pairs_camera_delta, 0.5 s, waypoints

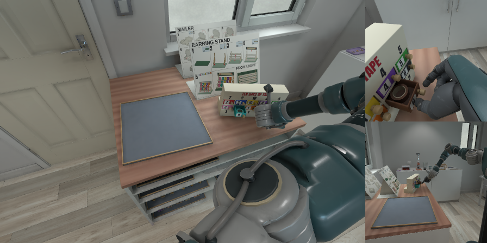R 395 -23 739, 3 4 100, 100 3 -3, 13, tips 15 27 124, 15 66 125, 7 44 68, -10 41 60, -21 40 55. Base. Head -50 48. Camera 1421, 0 -67 -74

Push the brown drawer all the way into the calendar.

position x=+0 y=-3 z=-5 grip=-1 thumb thumb_x=+0 thumb_y=+0 thumb_z=+0 index index_x=+0 index_y=+0 index_z=+0 middle middle_x=-1 middle_y=+0 middle_z=+3 ring ring_x=+0 ring_y=-1 ring_z=+5 little little_x=+0 little_y=+0 little_z=+5 | base forward=+0 left=+0 turn_left=+0.0
